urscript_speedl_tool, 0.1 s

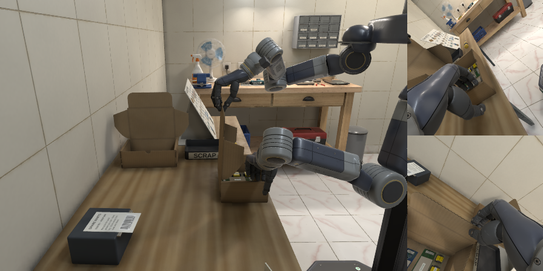R 59 222 943, -20 98 -5, -98 -20 0, 0, tips 15 42 124, 22 54 125, 4 54 126, -13 54 122, -28 50 109. L 172 408 753, -2 98 22, 0 22 -98, 46, tips 14 -17 124, 21 -78 126, 4 -78 125, -13 -78 121, -27 -79 109. Base. Camera 1289, 0 32 95, 100 1 0

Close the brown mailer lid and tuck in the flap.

speedl(in_tool([0.000, 0.000, 0.000, -0.17, 0.03, -0.03]), a=5) # right
rq_move(255) # right
set_thumb([0.000, 0.000, 0.000]) # right
set_index([0.000, 0.000, 0.000]) # right
set_middle([0.000, 0.000, 0.000]) # right
set_ring([0.005, -0.021, -0.014]) # right
set_little([0.000, 0.000, 0.000]) # right
speedl(in_tool([0.000, 0.000, 0.000, 0.00, 0.00, 0.00]), a=5) # left
rq_move(124) # left
set_thumb([0.000, 0.000, 0.000]) # left
set_index([0.000, 0.000, 0.000]) # left
set_middle([0.000, 0.000, 0.000]) # left
set_ring([0.000, 0.000, 0.000]) # left
set_little([0.000, 0.000, 0.000]) # left
set_base([0.000, 0.000, 0.00])
